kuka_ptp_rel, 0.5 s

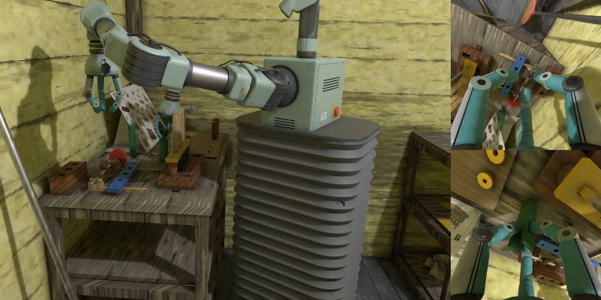R joints 89 2 -92 72 -126 94 102, 571 83 874, 17 11 -98, -52 85 0, 18, tips 0 -17 147, 14 8 146, -14 10 146. L joints 121 70 -100 92 -134 141 57, 429 479 1059, -1 0 -100, 2 100 0, 27, tips 0 22 147, 19 -11 146, -19 -11 147. Torso joints 300. Base. Camera -449 1154 1253, 54 -80 -29, -82 -56 3

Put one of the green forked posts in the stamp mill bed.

R: PTP_REL {A1 3.90, A2 0.07, A3 0.95, A4 -0.31, A5 2.65, A6 2.71, A7 -3.39}
R: GRIP(3.7)
R: SET_thumb({thumb_x 0.0, thumb_y -1.5, thumb_z 0.8})
R: SET_index({index_x 3.0, index_y 2.4, index_z 1.0})
R: SET_middle({middle_x -3.3, middle_y 0.7, middle_z 1.4})
L: PTP_REL {A1 0.03, A2 0.04, A3 0.00, A4 0.05, A5 -0.01, A6 0.02, A7 0.00}
